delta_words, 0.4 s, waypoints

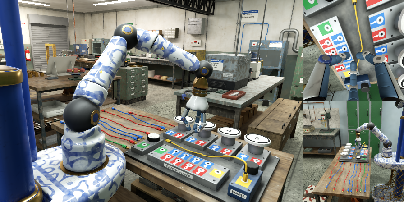R 190 353 866, -7 100 2, 100 6 3, 19, tips 0 -18 144, 14 8 145, -15 9 144. Base. Camera 1363, 1 26 96, 100 -3 0

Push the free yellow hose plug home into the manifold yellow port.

R left 30 down 34 away 53 cw 24 tipleft 2 open 10t500496502i504503502m496503502 B500500500
